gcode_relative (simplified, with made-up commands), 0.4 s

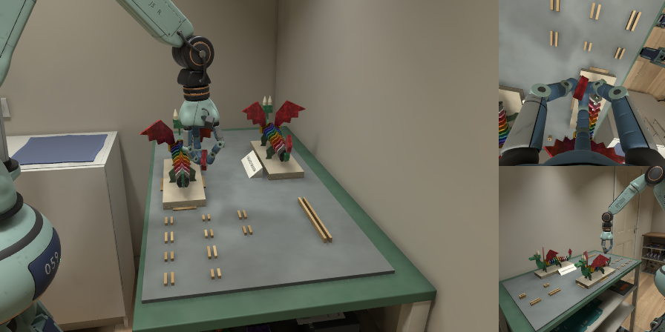R 417 167 153, 5 -1 -100, -97 25 -5, 8, tips 0 -16 147, 7 7 145, -7 7 144. Base. Camera 425 -735 514, 11 91 -39, 99 -11 1

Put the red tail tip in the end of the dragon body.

G91 G1 X-44.1 Y9.4 Z0.1 A-0.1 B-0.4 C14.9 S0.0
M100 (middle) -0.3 -1.1 -1.0
